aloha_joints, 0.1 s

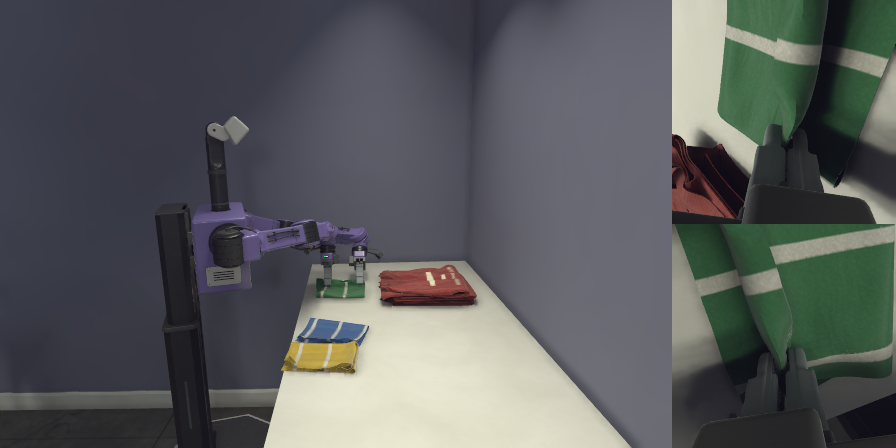R joints 90 -23 72 47 -42 -110 123, 452 143 836, -7 -23 -97, -30 -92 24, 9. L joints 67 31 109 61 -39 -96 -146, 580 107 834, -20 -64 -74, 23 71 -67, 6. Torso joints 703. Base. Camera 82 -1565 1456, 23 95 -21, 97 -24 -3
[1.163, 0.539, 1.900, 1.073, -0.689, -1.677, -2.549, 0.06, 1.574, -0.409, 1.250, 0.827, -0.736, -1.926, 2.149, 0.10, 0.703, 0.000, 0.000, 0.000]

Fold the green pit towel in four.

[1.169, 0.538, 1.899, 1.078, -0.686, -1.678, -2.539, 0.27, 1.581, -0.405, 1.256, 0.838, -0.745, -1.908, 2.147, 0.29, 0.703, 0.000, 0.000, 0.000]
